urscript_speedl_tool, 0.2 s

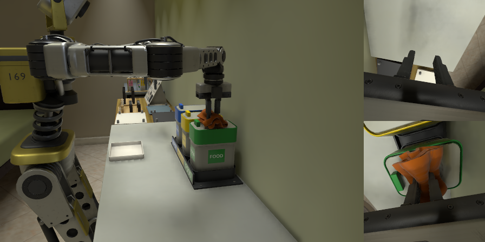R 107 235 871, 1 100 0, 98 -1 21, 17. L -165 205 1378, 0 100 1, -98 0 -21, 38. Base. Camera 457, 0 27 96, 100 0 0

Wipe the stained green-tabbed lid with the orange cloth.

speedl(in_tool([-0.017, 0.027, 0.003, 0.00, 0.00, 0.00]), a=5) # right
rq_move(233) # right
speedl(in_tool([0.000, 0.000, 0.000, 0.00, 0.00, 0.00]), a=5) # left
rq_move(167) # left
set_base([0.000, 0.000, 0.00])
